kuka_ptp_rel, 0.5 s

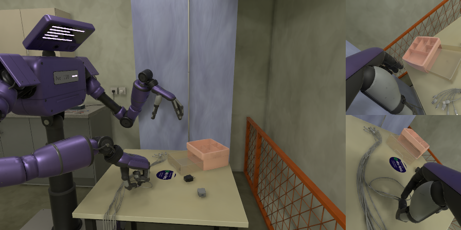R joints 34 58 -55 123 44 -49 19, 615 -263 788, 6 6 -100, 75 66 9, 0, tips 29 70 195, 31 100 198, 11 77 117, -17 73 104, -38 71 95. L joints 37 18 -16 125 18 -116 26, 705 293 1036, 0 0 -100, -100 0 0, 168, tips 26 18 216, 37 -182 218, 7 -183 219, -22 -184 213, -49 -181 180. Torso joints 499. Camera 920 -1317 1430, -10 97 -23, 99 10 -2

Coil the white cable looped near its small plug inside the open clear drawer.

R: PTP_REL {A1 2.86, A2 -1.27, A3 0.97, A4 2.11, A5 1.44, A6 -4.61, A7 1.43}
R: GRIP(0.1)
R: SET_thumb({thumb_x 0.4, thumb_y 3.6, thumb_z -1.9})
R: SET_index({index_x 1.4, index_y -4.2, index_z -1.6})
R: SET_middle({middle_x 0.1, middle_y 1.0, middle_z -4.8})
R: SET_ring({ring_x 0.1, ring_y 1.5, ring_z -3.9})
R: SET_little({little_x -1.2, little_y 1.4, little_z -3.4})
